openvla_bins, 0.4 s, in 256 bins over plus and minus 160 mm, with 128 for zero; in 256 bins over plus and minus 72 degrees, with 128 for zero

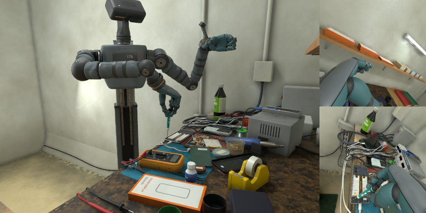R 39 28 870, 2 96 29, 87 -16 47, 3, tips 14 37 124, 24 56 126, 6 53 125, -10 42 60, -21 40 55. L 249 -271 885, -39 43 -81, -86 13 49, 96, tips 15 12 123, 21 -106 124, 4 -106 125, -13 -107 122, -28 -104 102. Camera 342, -1 -98 -22

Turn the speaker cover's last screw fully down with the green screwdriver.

128 131 129 128 128 128 0 128 128 128 128 128 128 128 128 128 128 128 128 128 128 128 128 128 128 128 128 128 255 128 128 128 128 128 128 128 128 128 128 128 128 128 128 128
